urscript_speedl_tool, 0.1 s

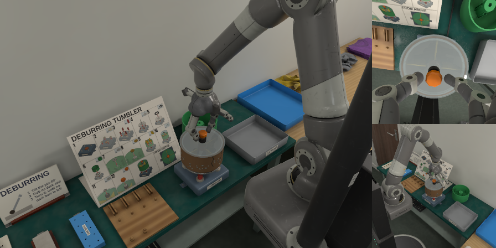R 58 767 880, 0 100 -1, 74 1 68, 42, tips 0 -34 176, 30 125 157, 0 31 178, -30 125 157. Base. Camera 1812, 0 64 77, 100 1 0

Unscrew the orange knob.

speedl(in_tool([-0.007, 0.002, 0.002, -0.07, 0.04, 2.07]), a=5)
rq_move(185)
set_thumb([0.000, 0.000, 0.000])
set_index([0.000, 0.000, 0.000])
set_middle([0.000, 0.000, 0.000])
set_ring([0.000, 0.000, 0.000])
set_base([0.000, 0.000, 0.00])
